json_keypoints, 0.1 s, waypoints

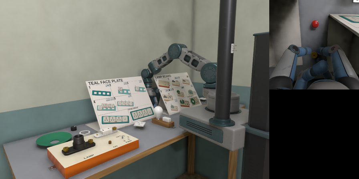R 609 68 20, -16 6 -99, 54 84 -3, 29, tips 0 -24 158, 24 0 158, 0 24 157, 23 0 99. Base. Camera -506 765 374, 88 -46 -15, -47 -88 -2
{"arm": {"points": [628.1, 61.1, 138.3, 596.2, 47.5, 20.8, 622.6, 89.1, 19.2], "thumb": [0.0, -23.9, 157.7], "index": [24.2, 0.0, 157.5], "middle": [0.0, 24.4, 157.3], "ring": [23.4, 0.0, 98.6]}, "base": [0.0, 0.0, 0.000]}

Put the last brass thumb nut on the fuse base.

{"arm": {"points": [636.0, 65.5, 139.1, 612.5, 49.5, 20.0, 637.4, 91.4, 19.4], "thumb": [0.0, -24.2, 157.6], "index": [23.9, 0.0, 157.4], "middle": [0.0, 24.5, 157.3], "ring": [23.3, 0.0, 98.6]}, "base": [0.1, 0.0, 0.000]}
